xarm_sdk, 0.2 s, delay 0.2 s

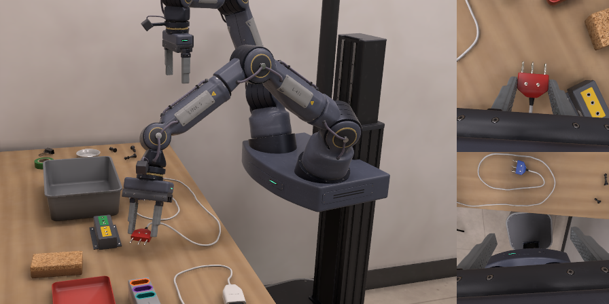R 440 -69 347, 0 0 -100, 0 -100 0, 110. L 672 279 59, 27 33 -90, 76 -65 0, 45. Camera 1097 1518 710, -44 -84 -33, -89 45 3
right.set_servo_cartesian([440.2, -69.3, 346.9, 180.0, 0.1, -0.1])
right.set_gripper_position(850)
left.set_servo_cartesian([671.7, 278.6, 58.9, -179.8, -25.3, 49.7])
left.set_gripper_position(351)

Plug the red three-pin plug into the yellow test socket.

right.set_servo_cartesian([440.4, -69.6, 346.8, 180.0, 0.1, -0.1])
left.set_servo_cartesian([669.4, 256.9, 65.2, -180.0, -20.5, 32.7])
left.set_gripper_position(333)
